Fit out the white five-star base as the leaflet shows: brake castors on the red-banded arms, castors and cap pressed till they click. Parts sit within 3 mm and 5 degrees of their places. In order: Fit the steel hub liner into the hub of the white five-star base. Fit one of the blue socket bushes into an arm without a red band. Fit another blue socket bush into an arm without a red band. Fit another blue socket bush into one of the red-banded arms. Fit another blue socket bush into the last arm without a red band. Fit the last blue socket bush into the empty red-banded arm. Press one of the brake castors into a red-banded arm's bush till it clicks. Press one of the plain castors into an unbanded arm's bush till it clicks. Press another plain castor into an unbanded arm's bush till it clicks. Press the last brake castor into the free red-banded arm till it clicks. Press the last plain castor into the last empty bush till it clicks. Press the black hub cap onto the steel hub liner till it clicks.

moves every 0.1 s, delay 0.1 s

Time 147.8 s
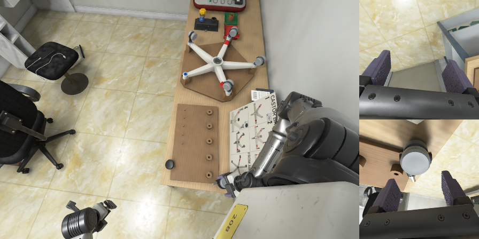C566 R553721258460592500536515408074e604629316 L420699229500600500563500578094e449652153 E448566

R497533506
R499523504500500500460
R500512502500500500460
R500505500500500500460
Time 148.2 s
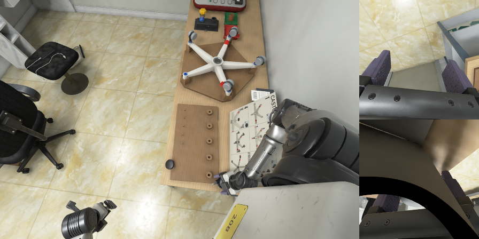C566 R552734261460591500536516408074e601635312 L420699229500600500563500578094e449652153 E448566

hold
R500500500500500500460
R500499500500500500460
R500500500500500500460
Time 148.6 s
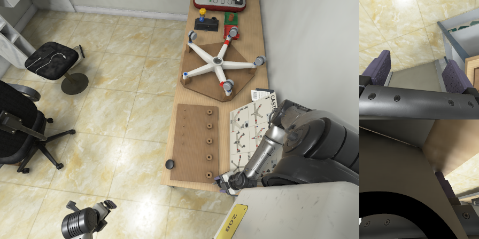C566 R552734260459591500536516408052e600635312 L420699229500600500563500578094e449652153 E448566

R500500500500500500490
R500500500500500500490
R500500500500500500490
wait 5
R500499499
hold
hold
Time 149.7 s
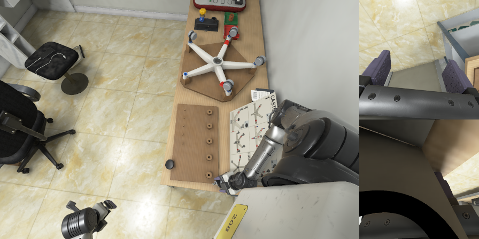C566 R552734260459591500536516408051e600635312 L420699229500600500563500578094e449652153 E448566

hold
R500488501
R499475501499502500500
R498462506496513499500
R496453512492525499500
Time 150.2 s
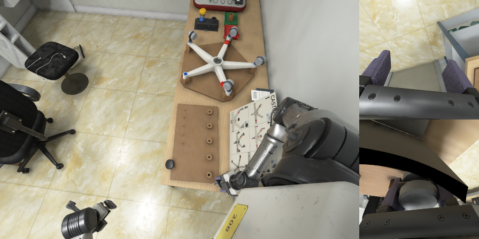C566 R552729260460591500535515407051e602633314 L420699229500600500563500578094e449652153 E448566

R496451519489535499500
R495455526488541499500
R498459535488541499500
R501463543489538500500
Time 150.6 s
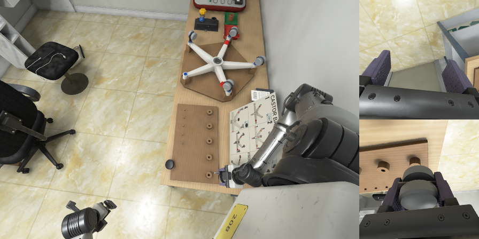C566 R550708268463593505487500401051e610621320 L420699229500600500563500578094e449652153 E448566

R502466548490536500500
R500469547490536500500
R489478537490539502500
R477487526490543503500
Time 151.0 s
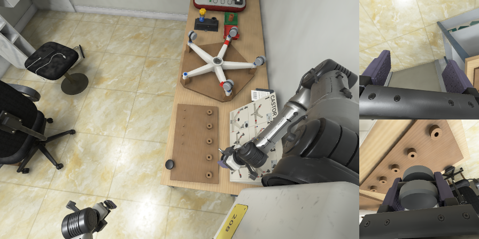C566 R551693288467594510436485425051e615603329 L420699229500600500563500578094e449652153 E448566

R470495518490544503500
R470499517490544503500
R476500521491544504500
R482500524492542504500
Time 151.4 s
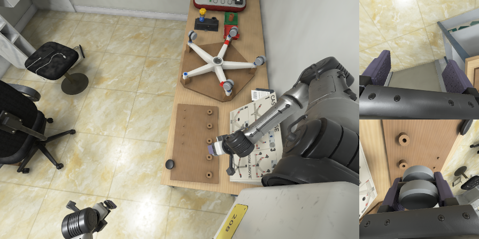C566 R540690298471594516405474483051e612605329 L420699229500600500563500578094e449652153 E448566

R488500521494533504500
R492500515496522503500
R496500507498511501500
hold
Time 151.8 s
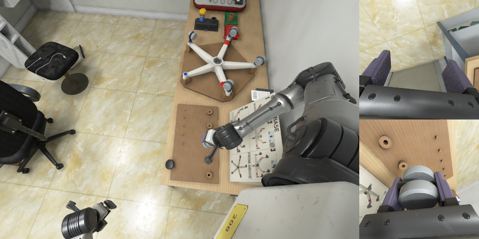C566 R534690306475595520411469533051e611609328 L420699229500600500563500578094e449652153 E448566

hold
hold
B502497500
B508487500
B516474500
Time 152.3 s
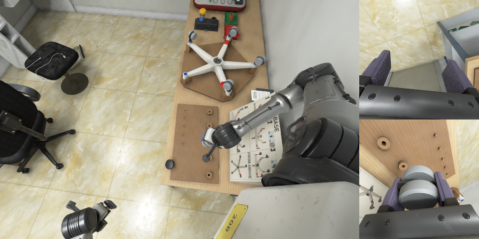C566 R533690307476595520412470536051e611609328 L420699229500600500563500578094e449652153 E448566

R501498505 B522462501
B526455501
B528453500
B527456500
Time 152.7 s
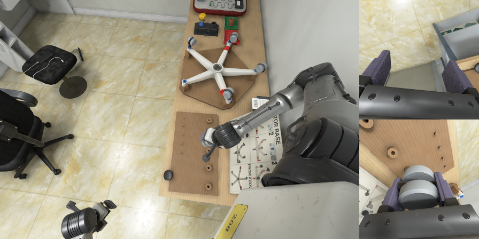C566 R533690307476595520412470536051e611609328 L420699229500600500563500578094e449652153 E448566

B522463501
B514475501
B507489500
hold
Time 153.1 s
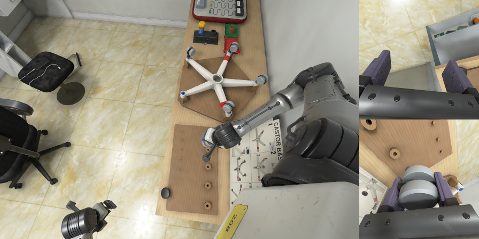C566 R533690308476595521412470536051e611609328 L420700230500600500563500578094e449652153 E448566

hold
hold
hold
hold
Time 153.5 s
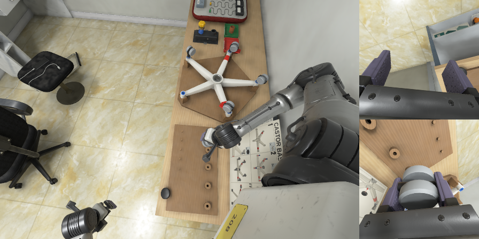C566 R533690307476595520412470536051e611609328 L420700229500600500563500578094e449652153 E448566

hold
R496500509499510502500
R492500521497521504500
R487500533495533506500
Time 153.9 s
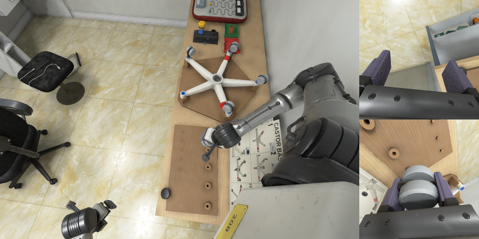C566 R533690309476595521414469541051e611609328 L420699229500600500563500578094e449652153 E448566

R484499541494542508500
R482499545494546509500
R482500546494548509500
R481500546495548511500
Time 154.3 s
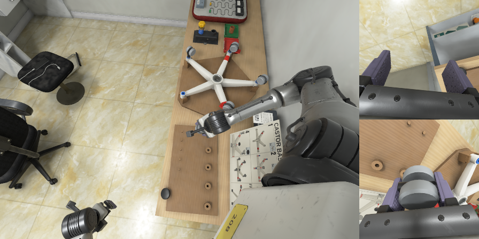C566 R526690325479594527456467583051e609612328 L420699229500600500563500578094e449652153 E448566

R481499546496548512500
R481499546496548512500
R481499546497547513500
R481500546498547514500
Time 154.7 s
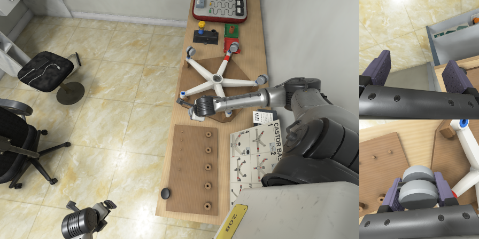C566 R518690346485593533529473592051e603622325 L420699229500600500563500578094e449652153 E448566

R481500545499547514500
R481499545500546515500
R481499542500544514500
R486499534500535511500
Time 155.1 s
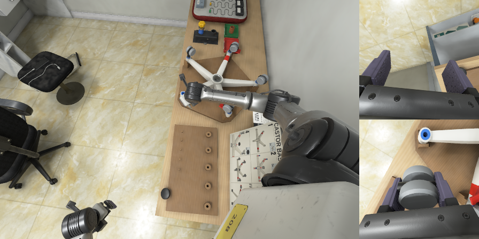C566 R510690366491592539586488549051e590635319 L420699229500600500563500578094e449652153 E448566

R490499523501524508500
R495499512501512504500
hold
hold
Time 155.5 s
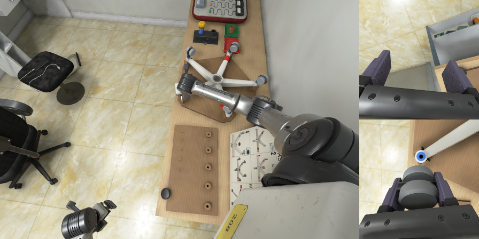C566 R506690377495591541599500512051e579640317 L420699229500600500563500578094e449652153 E448566

hold
R500500500
hold
R500500502503500501500
R501501506508500501500
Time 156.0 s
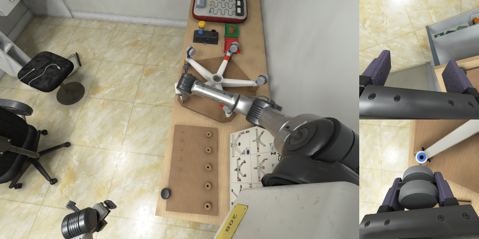C566 R506690377495590543599500512051e579640317 L420699229500600500563500578094e449652153 E448566

R502502510515500502500
R502502515522500503500e507504492
R503503517526500504500e506506489
R504504518529501504500e502510484
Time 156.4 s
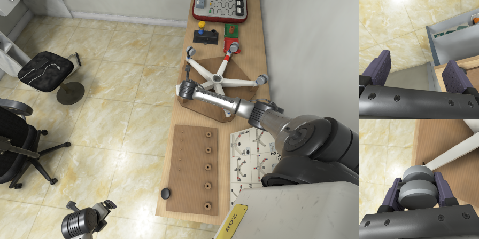C566 R507691382492577564599500512051e581642315 L420699229500600500563500578094e449652153 E448566

R504505517530501504500
R504507515530500504500
R504509514529500504500
R504512513528500504500
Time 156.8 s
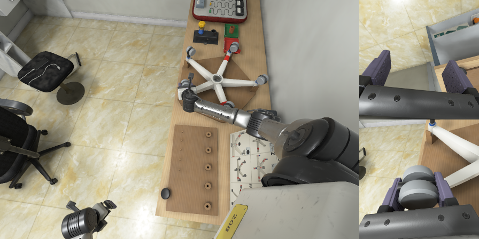C566 R509694390490541590599500511051e579647307 L420699229500600500563500578094e449652153 E448566

R503511510523500503500
R502508506517499502500
R501504504511500501500
R500502502
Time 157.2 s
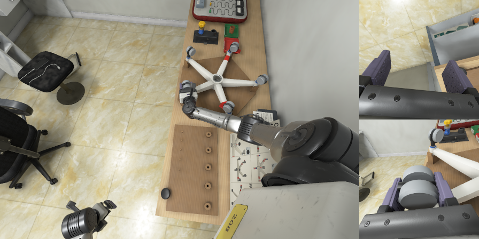C566 R510698393488511599599501512051e571650304 L420699229500600500563500578094e449652153 E448566

hold
hold
hold
R501502499500499501500
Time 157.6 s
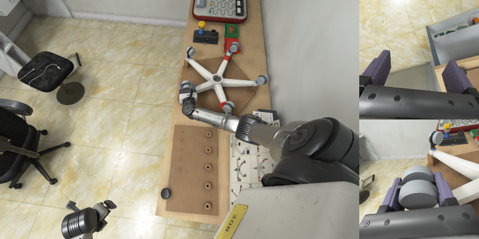C566 R510698394489509599599500511051e569650304 L420699229500600500563500578094e449652153 E448566

R501505497
R501506497
R499505499
R499505501
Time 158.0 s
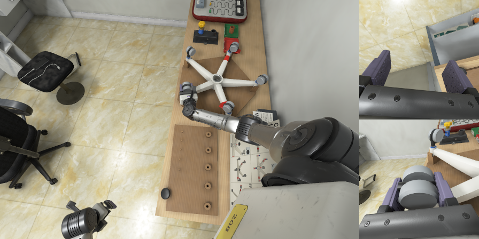C566 R510700393488509599599501512051e569651304 L420699229500600500563500578094e449652153 E448566

R500505501
R501507500499500500500
R500507499
R500505498
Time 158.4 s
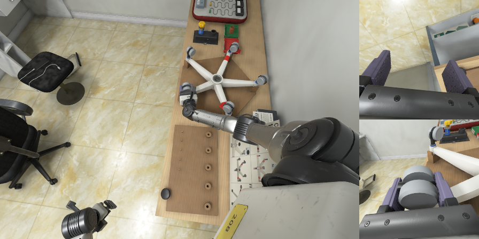C566 R510702393488509599599502512051e567651304 L420699229500600500563500578094e449652153 E448566

hold
hold
R500506498
R500510498
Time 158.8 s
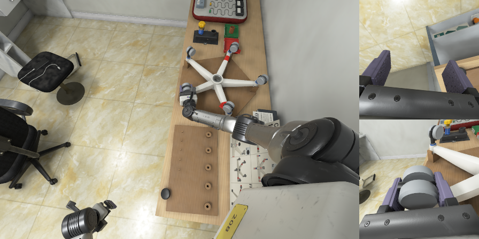C566 R510703393488509599599502512051e566651305 L420699229500600500563500578094e449652153 E448566

R500511498499500498500
R501509499
R501510498499500498500
R501510498499500497500
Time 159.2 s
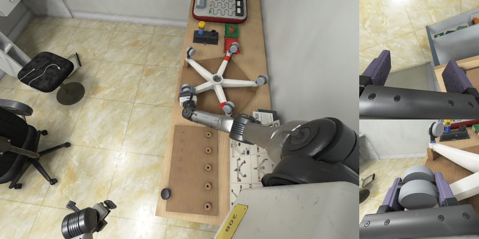C566 R510706394488509599599501512051e563651305 L420700229500600500563500578094e449652153 E448566

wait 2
R501507498499500498500
R501504497499500499500
R501501497
R501498497500500500500
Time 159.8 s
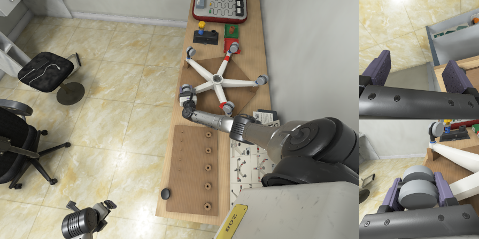C566 R510706394488509599599501512051e563651305 L420700229500600500563500578094e449652153 E448566

hold
R500497498
hold
hold
R500499498500500500516
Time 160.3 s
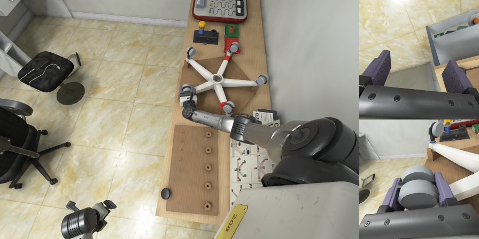C566 R510706394488509599599501512051e564651305 L420699229500600500563500578094e449652153 E448566

R500501498
hold
hold
hold
hold
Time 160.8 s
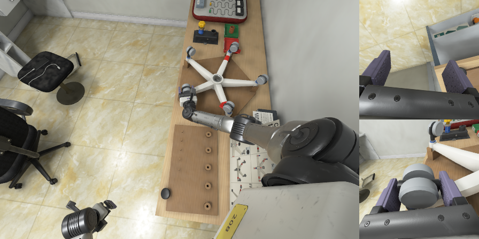C566 R510706393488509599599501512067e563651305 L420700229500600500563500578094e449652153 E448566

hold
hold
R501492496500500500503
R501482492
R503471487
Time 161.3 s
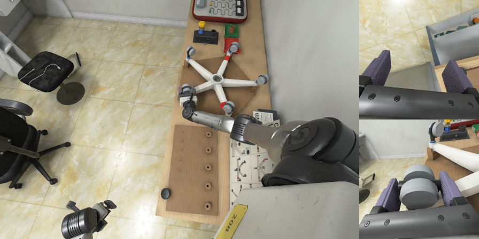C566 R510705392488509599599501512067e565651304 L419699229500600500563500578094e449652153 E448566

R503463483e536499491
R503459481500500500500e535497492
R503460482e529496493
R502468486
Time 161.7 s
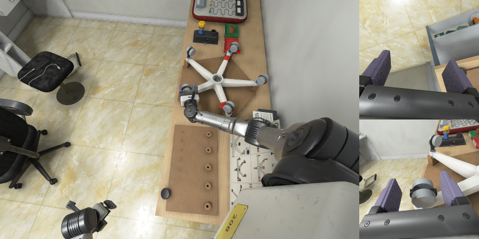C566 R511690385488510599599501512070e579651300 L420699229500600500563500578094e449652153 E448566

R501478490
R500489495
hold
hold
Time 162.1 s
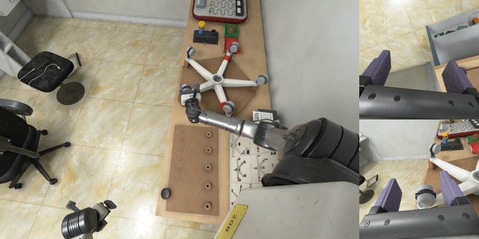C566 R512680381488510599599501512070e586650298 L420700229500600500563500578094e449652153 E448566

hold
R499502499499500500500
R496507495497500500500
R491515490494501499500e493502500
R486523484490501498500e490503500
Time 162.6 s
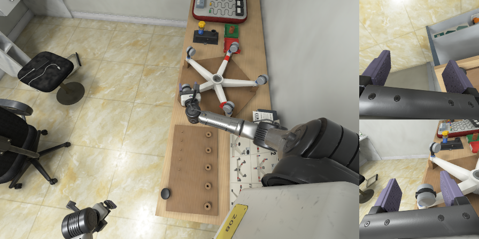C566 R511681380488512599599501512070e585650298 L420700229500600500563500578094e449652153 E448566

R481529477487500497500e486505498
R477535469484500496500e482506496
R472540461481499494500e479506496
R469542454479498493500e476507496
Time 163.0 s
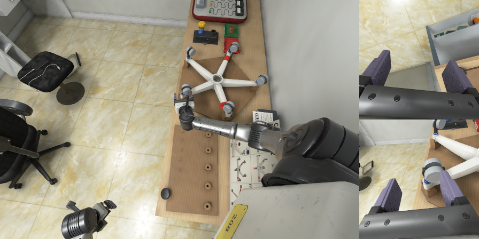C566 R503693370490531595599499511070e579652297 L420700229500600500563500578094e449652153 E448566

R466543445477496491500e473507496
R465543436475494488500e470505495
R465540428474492487500e468504495
R467536422473489485500e467503494
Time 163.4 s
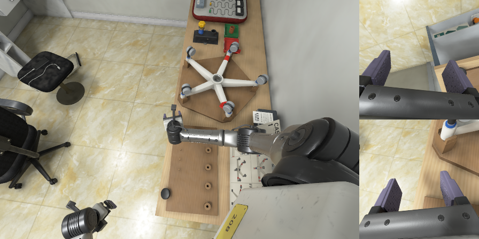C566 R488712346491562578598491519070e567655295 L420699229500600500563500578094e449652153 E448566

R471531417473486483500e467503494
R476524415473484482500e466501494
R481517415474483482500e466499494
R487511419476481482500e466497495
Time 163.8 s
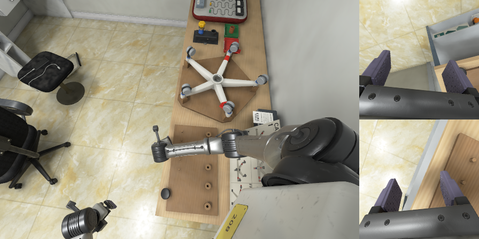C566 R475726311498589546588480543070e553656292 L420699229500600500563500578094e449652153 E448566

R494506423477480481500e467496495
R500500430479480481500e469496494
R503496438481480482500e471495494
R506494446483481484500e474494495
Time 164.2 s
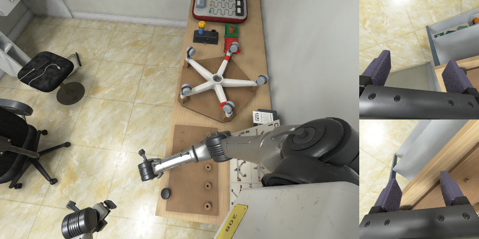C566 R471729277515598516564478574070e538654290 L420699229500600500563500578094e449652153 E448566

R508492455485483485500e477494495
R510491464487485486500e480494496
R509491472489487489500e483494497
R508492479491489491500e486495497
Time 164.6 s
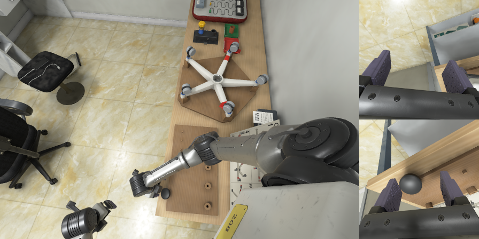C566 R474725257535594500537486592070e528652288 L420699229500600500563500578094e449652153 E448566

R506494485494492493500e489496497
R504496490496495495500e493498498
R502498495498498497500e496499499
hold
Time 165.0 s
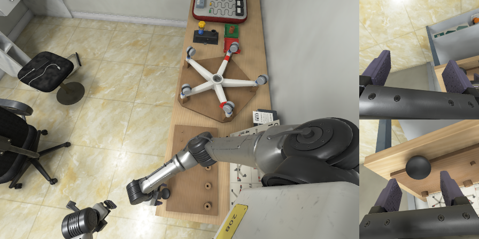C566 R477723249545589496524492597070e523650287 L420700229500600500563500578094e449652153 E448566

R500500500500500500500
R500500500
hold
R501501501501502499500
R502504501502505497500
R504509500503507496500
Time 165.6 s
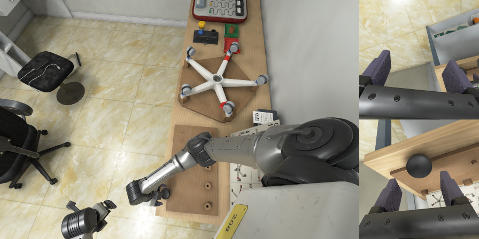C566 R477723249546588496524492597070e522650286 L420699229500600500563500578094e449652153 E448566

R507518500503507497500
R508523501502505498500
R506520501
R503513500500500500460
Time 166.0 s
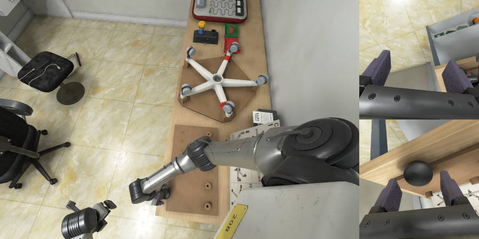C566 R480730249550586495533487594070e522651282 L420699229500600500563500578094e449652153 E448566

R502506500500500500460
R501502500500500500460
R500501501500500500460
R500500500500500500460
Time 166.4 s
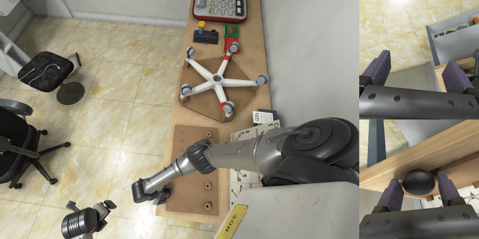C566 R481733250551586495533486593059e522651280 L420699229500600500563500578094e449652153 E448566

R500500500500500500490
R500500500500500500490
R500500500500500500490
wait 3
R500487501
R501473503501501501500
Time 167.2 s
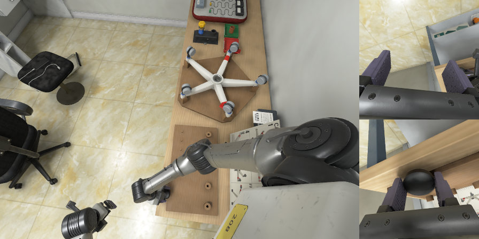C566 R481733249551586495533487593052e522651280 L420699229500600500563500578094e449652153 E448566

R505461514502503502500
R511455526504506503500
R516455536505509504500e532493545
R519459542506511504500e534490545
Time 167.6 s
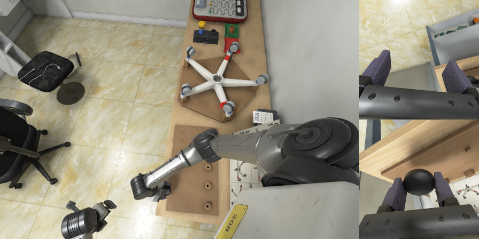C566 R483718255547588495538485591052e531651293 L420699229500600500563500578094e449652153 E448566

R521469548506512504500
R523480553505512505500
R525490556505511505500
R526497557505511505500
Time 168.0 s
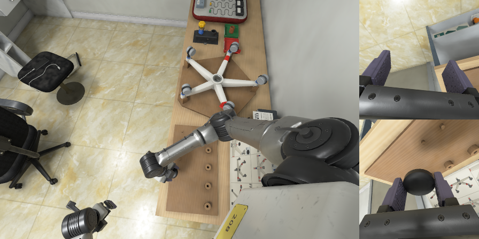C566 R492704275540592495554481582052e547647311 L420700229500600500563500578094e449652153 E448566

R525500556505511505500
R524500553505510505500
R518500543504508504500e527482520
R512500530503505503500
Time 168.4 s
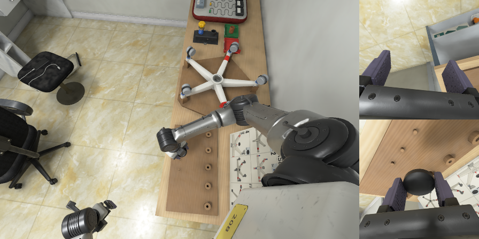C566 R505703302531595497569480569052e568637324 L420700229500600500563500578094e449652153 E448566

R506500515
hold
hold
hold
